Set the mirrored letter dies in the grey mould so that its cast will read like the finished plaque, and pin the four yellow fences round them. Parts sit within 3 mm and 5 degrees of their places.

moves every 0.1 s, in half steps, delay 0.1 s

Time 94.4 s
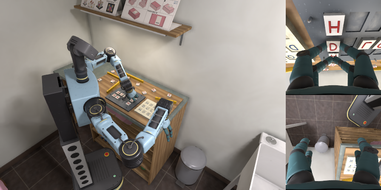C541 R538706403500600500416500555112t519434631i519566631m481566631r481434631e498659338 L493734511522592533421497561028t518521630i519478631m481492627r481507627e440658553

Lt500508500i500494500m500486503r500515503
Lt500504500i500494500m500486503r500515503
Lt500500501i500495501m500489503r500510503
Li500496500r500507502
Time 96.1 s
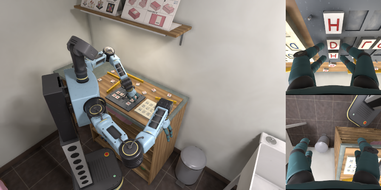C541 R538706403500600500416500555112t519434631i519566631m481566631r481434631e498659338 L493733511522593530421498561039t518526631i519471632m481474631r481526631e439658554

L548456572496436502500i500503499
L564472597493414502500
L574490613492400501500i500501500
L576502617491396498500
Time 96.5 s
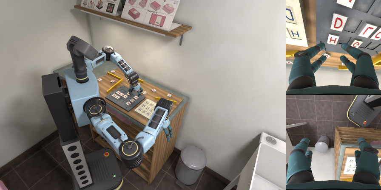C541 R537706403500600500416500555112t519434631i519566631m481566631r481434631e498659338 L500726522510594533405498532037t518526631i519473631m481474631r481526631e439656553

L566512604492406497500
L554514584495422496500
L536514555498448496500
L518512532501470496500
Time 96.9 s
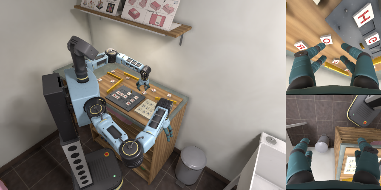C541 R538706403500600500416500555112t519434631i519566631m481566631r481434631e498659338 L512727540491596528403498476037t518526631i519473631m481474631r481526631e445659549

hold
L499504504501496498500
hold
hold
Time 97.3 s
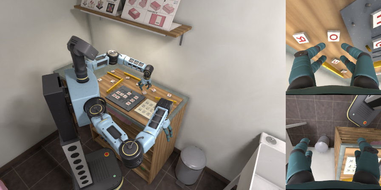C541 R538706403500600500416500555112t519434631i519566631m481566631r481434631e497659338 L515729544489596527407500463037t518526631i519473631m481474631r481526631e448661547

hold
L498514499t500502500i500499500m500498500r500502500
L497528498501500498500
L497542498
